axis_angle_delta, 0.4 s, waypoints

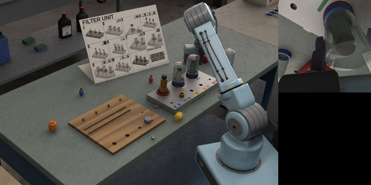R -8 -549 952, 0 0 -100, 99 -17 0, 61. Base. Camera 802 1040 1918, -26 -80 -55, -96 29 4

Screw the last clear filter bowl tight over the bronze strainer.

position: -0.1 0.1 3.6; rotation: 0.39 -0.05 0.92 0.1; gripper: 6.1
base: 0.0 0.0 0.0
